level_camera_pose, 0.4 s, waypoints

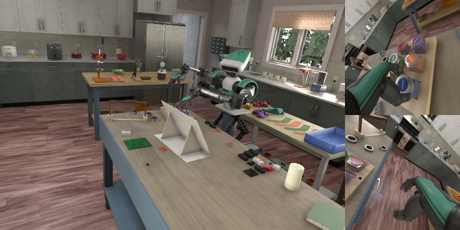R 66 575 2403, 1 100 0, -98 1 -20, 60, tips 15 9 124, 24 84 126, 6 84 125, -10 40 66, -22 39 59. L 171 672 2022, 1 100 -1, 88 -1 -47, 50, tips 16 -15 125, 24 -78 125, 7 -80 125, -10 -41 61, -21 -40 55. Base. Camera 770, 3 34 94, 100 -8 0
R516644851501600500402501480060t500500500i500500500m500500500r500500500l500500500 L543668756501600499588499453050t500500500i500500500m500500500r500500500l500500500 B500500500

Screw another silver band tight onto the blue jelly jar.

Rr500501499l500500499 L542668756500600500552500415035t504450481i497523494m499525492r500498495l500500497
